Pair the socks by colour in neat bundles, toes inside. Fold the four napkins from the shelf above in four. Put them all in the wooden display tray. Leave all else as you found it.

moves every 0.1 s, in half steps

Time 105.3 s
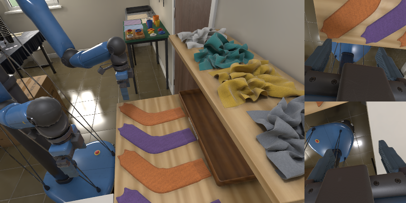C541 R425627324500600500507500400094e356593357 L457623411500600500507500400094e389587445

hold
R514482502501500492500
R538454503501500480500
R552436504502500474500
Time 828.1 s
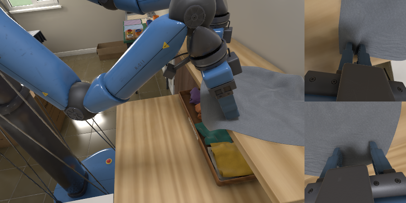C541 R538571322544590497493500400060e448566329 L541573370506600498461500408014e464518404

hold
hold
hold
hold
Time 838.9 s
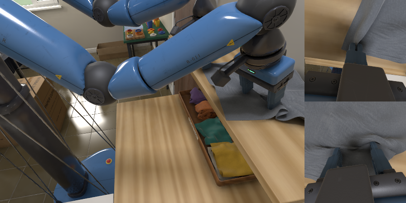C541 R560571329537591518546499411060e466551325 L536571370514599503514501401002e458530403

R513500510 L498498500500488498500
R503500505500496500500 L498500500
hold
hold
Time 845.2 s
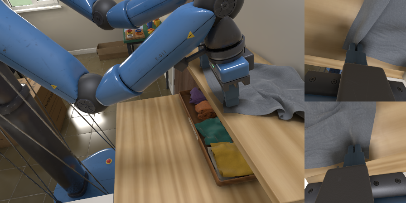C541 R541570325533594501503500400002e456560329 L536570371519598503517500401002e457533403

R491470517499492476500 L491476519504502484500
R489470517501492476500 L489476519505502482500
R487472518501492478500 L485478520503504480500
R487474520501492482500 L483478522503504480500
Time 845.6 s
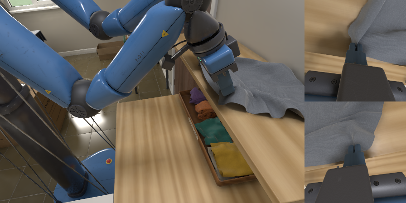C541 R538564330549587504509500400002e450565330 L533565375532595504514500401002e451542405

R487476522502490484500 L483478522503504480500
R486476524502490484500 L485476522503506480500
R484476524503492482500 L483476522505506480500
R482476524502492484500 L481476521503504480500
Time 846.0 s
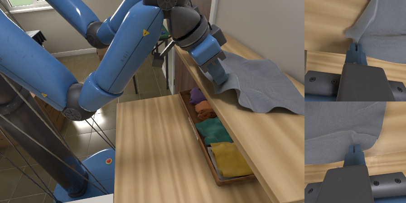C541 R535559335559580509516500401002e445568331 L529559380547588505510500400002e444551408

R481478519502492488500 L479478519503504482500
R479480517501494492500 L477482517502502484500
R479482517501496494500 L478482515502500484500
R480484515501498494500 L480482515502502484500
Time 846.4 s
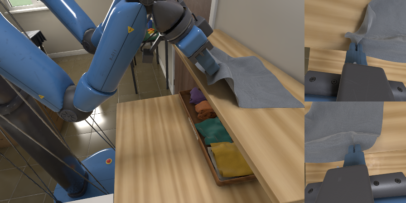C541 R531555339563576512519499402002e441570332 L525555384558581505508500400002e437558410

R480482515503498494500 L479482517502502486500
R480482515503496496500 L480482515502502486500
R486490510500498498500 L487488508501500492500
hold
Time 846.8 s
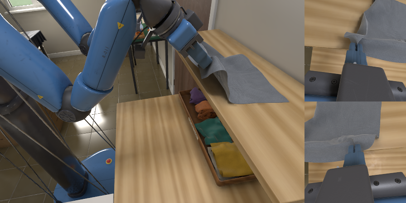C541 R527552341565574514521500402002e439571332 L521552387564576505507500400002e433562412

hold
L502502500500500500500
hold
hold
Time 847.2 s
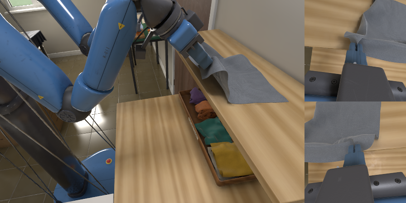C541 R528552341565575514521500402002e439571332 L521552387564576505507500400002e433562412

B497500500
B487500500
L496498499 B473501500
B459501500
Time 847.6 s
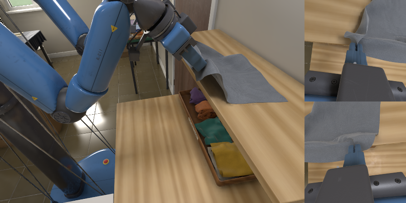C541 R522553341565575514521500402002e433571332 L516553386564577505507500400002e427562412

B449501500
B444501500
B445501501
B452501501
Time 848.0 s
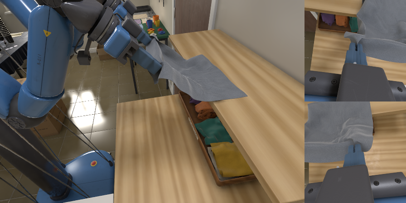C541 R494551337566574514521500402002e410571329 L487551383565576505507500400002e403562409

B463500500
B478500500
hold
hold
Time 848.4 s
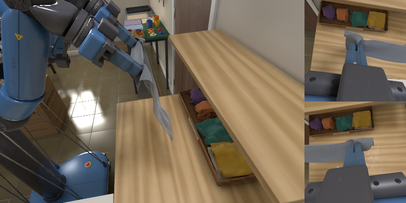C541 R485551336566574514521500402002e398571328 L479551382565576505507500400002e392562407

hold
hold
hold
hold
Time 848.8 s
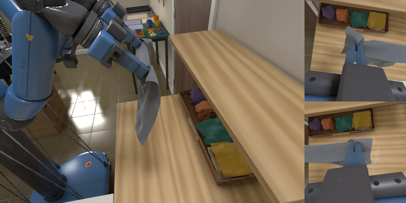C541 R488552337565575514521500402002e400571328 L482552382564577505507500400002e393562408

hold
hold
R506502501
hold
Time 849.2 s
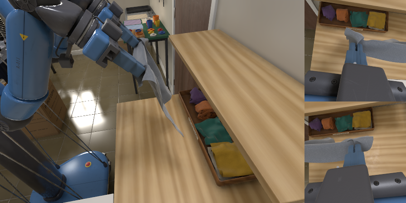C541 R487552337565574514521500402002e399571328 L481552382564576505507500400002e392562408

hold
hold
hold
hold
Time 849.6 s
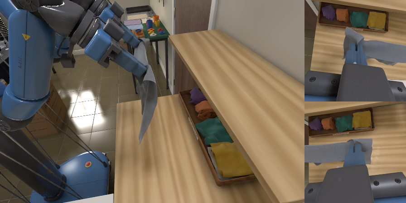C541 R488552337565575514521500402002e399571328 L481552382564576505507500400002e392562408

hold
hold
hold
R500500500
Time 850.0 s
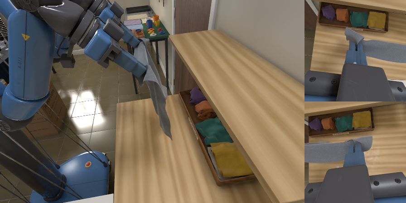C541 R488552337565575514521500402002e399571328 L481552382564577505507500400002e392562408

hold
hold
hold
hold
